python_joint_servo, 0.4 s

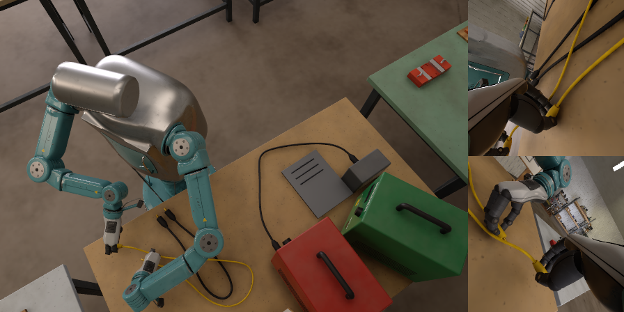R joints 70 0 -93 105 9 -93 74, 440 105 64, 30 -6 -95, 88 40 25, 12, tips 15 33 123, 22 61 125, 4 60 125. L joints 67 44 -70 77 109 -102 -144, 429 241 17, 1 -35 -94, 98 18 -6, 12, tips 15 -33 125, 21 -61 126, 4 -59 126. Torso joints 267. Base. Camera 417 608 1334, -36 -21 -91, -48 88 -1
right.servo_j([1.225, 0.009, -1.621, 1.836, 0.153, -1.623, 1.294])
right.gripper.move(0.012)
right.move_thumb(0.015, 0.033, 0.123)
right.move_index(0.022, 0.061, 0.125)
right.move_middle(0.004, 0.060, 0.125)
left.servo_j([1.175, 0.762, -1.224, 1.338, 1.895, -1.777, -2.514])
left.gripper.move(0.012)
left.move_thumb(0.015, -0.033, 0.125)
left.move_index(0.021, -0.061, 0.126)
left.move_middle(0.004, -0.059, 0.126)
torso.move(0.267)
base.move(0.000, 0.000, 0.000)

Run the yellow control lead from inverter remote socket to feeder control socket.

right.servo_j([1.225, 0.009, -1.620, 1.836, 0.154, -1.622, 1.293])
right.gripper.move(0.000)
right.move_thumb(0.017, 0.046, 0.119)
right.move_index(0.021, 0.053, 0.122)
right.move_middle(0.004, 0.056, 0.123)
left.servo_j([1.173, 0.760, -1.225, 1.336, 1.890, -1.772, -2.517])
left.gripper.move(0.000)
left.move_thumb(0.017, -0.056, 0.117)
left.move_index(0.020, -0.045, 0.120)
left.move_middle(0.004, -0.050, 0.122)
